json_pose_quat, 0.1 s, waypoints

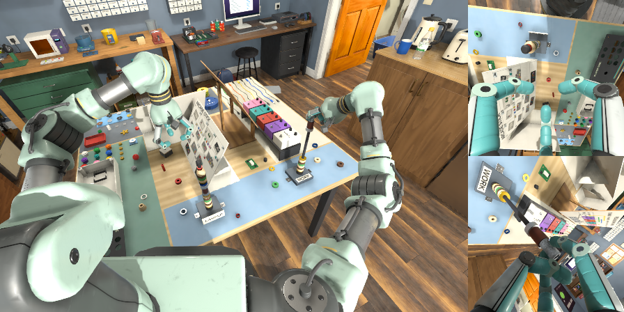R 693 -419 350, 60 35 -72, 62 37 69, 25, tips 0 28 102, 15 7 149, -16 7 149. L 541 86 394, 0 0 -100, -87 49 0, 42, tips 0 29 132, 25 -15 133, -25 -15 132. Base. Camera -18 -141 857, 71 4 -70, 1 -100 -5
{"right": {"position": [0.693, -0.419, 0.350], "rotation": [0.186, 0.461, 0.805, 0.323], "gripper": 0.025, "thumb": [0.000, 0.028, 0.102], "index": [0.015, 0.007, 0.149], "middle": [-0.016, 0.007, 0.149]}, "left": {"position": [0.541, 0.086, 0.394], "rotation": [0.002, 0.507, -0.862, 0.002], "gripper": 0.042, "thumb": [0.000, 0.029, 0.132], "index": [0.025, -0.015, 0.133], "middle": [-0.025, -0.015, 0.132]}, "base": [0.000, 0.000, 0.000]}

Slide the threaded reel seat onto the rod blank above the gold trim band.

{"right": {"position": [0.693, -0.419, 0.316], "rotation": [0.189, 0.452, 0.806, 0.333], "gripper": 0.010, "thumb": [0.000, 0.028, 0.103], "index": [0.008, 0.006, 0.147], "middle": [-0.009, 0.006, 0.147]}, "left": {"position": [0.542, 0.085, 0.394], "rotation": [-0.002, 0.508, -0.861, -0.004], "index": [0.025, -0.015, 0.132]}}
